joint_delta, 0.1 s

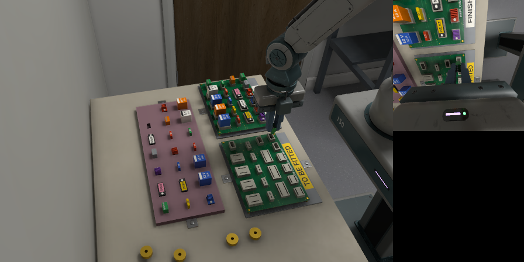R joints -38 26 -56 140 43 33 36, 371 -63 52, 0 1 -100, -100 0 0, 11. Torso joints 546. Base. Camera 711 566 730, -15 -69 -71, -98 22 0

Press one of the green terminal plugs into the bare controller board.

R528512530504528484474489 B500500500
